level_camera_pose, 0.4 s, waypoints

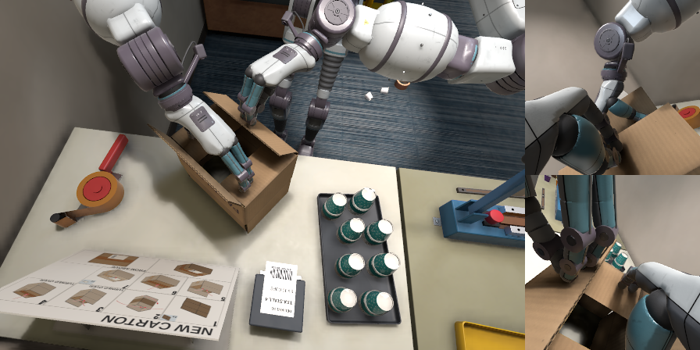R -82 573 332, 0 100 -1, 72 0 -69, 119, tips 19 -33 140, 29 146 142, 5 151 140. L -11 506 411, -36 86 -37, 60 51 62, 0, tips 21 -51 153, 30 -65 154, 6 -65 154. Base. Camera 784, 3 89 45, 100 -3 0
R480643333500600499572500431119t500500500i500500500m500500500 L497627353464586463560551562000t500500500i500500500m500500500 B500500500

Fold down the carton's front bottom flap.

R480645333500600500572500431119t502500501i500502499m500498501 L496635351464586463559552561000t501494497i499505499m500502499
